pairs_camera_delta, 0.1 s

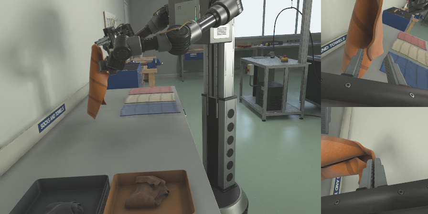R -329 -332 1401, -65 48 -59, -23 -87 -44, 3. L -268 -195 1355, -38 3 93, 91 -16 37, 43. Base. Camera 1321, -5 -96 -27

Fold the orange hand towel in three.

R: position x=+0 y=+0 z=+0 rotation rx=+0.0 ry=-0.1 rz=+0.1 grip=-3 | L: position x=-5 y=+0 z=+15 rotation rx=-0.1 ry=-0.1 rz=+0.0 grip=-3 | base forward=+0 left=+0 turn_left=+0.0
